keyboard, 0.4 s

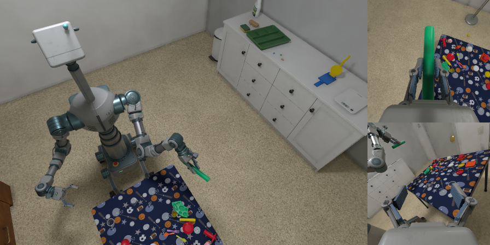R -644 1379 396, 98 7 -19, -20 43 -88, 96. L 78 1195 503, 51 74 -44, -64 -1 -77, 25. Base. Camera 1608, 1 82 57, 100 -1 0

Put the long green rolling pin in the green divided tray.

L> a1 x25 B -2 45 1.2
